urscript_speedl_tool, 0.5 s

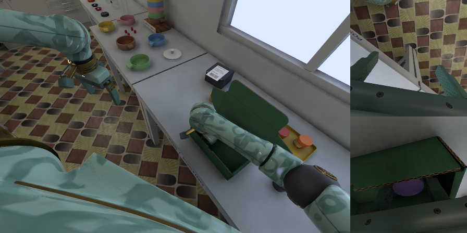R 143 566 296, 29 94 18, -55 1 83, 57. L -254 383 359, 0 100 0, -90 0 44, 110. Base. Camera 602, 0 82 57, 100 0 0

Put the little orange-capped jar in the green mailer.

speedl(in_tool([-0.057, -0.060, -0.133, -0.01, 0.00, -0.01]), a=5) # right
rq_move(123) # right
speedl(in_tool([0.000, 0.000, 0.000, 0.00, 0.00, 0.00]), a=5) # left
rq_move(0) # left
set_base([0.000, 0.000, 0.000])
